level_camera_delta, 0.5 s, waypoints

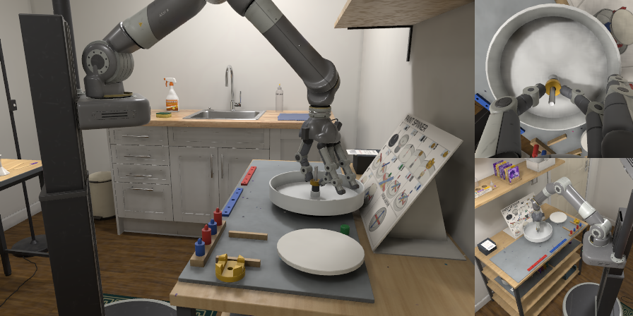R 223 316 980, 0 100 2, 62 2 -78, 26, tips 0 -28 176, 30 106 171, 0 22 178, -30 106 171. Base. Camera 416, 0 25 97, 100 2 0

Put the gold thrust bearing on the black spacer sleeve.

R500500500500500500518t500492500i500510492m500510500r500510492 B501500500
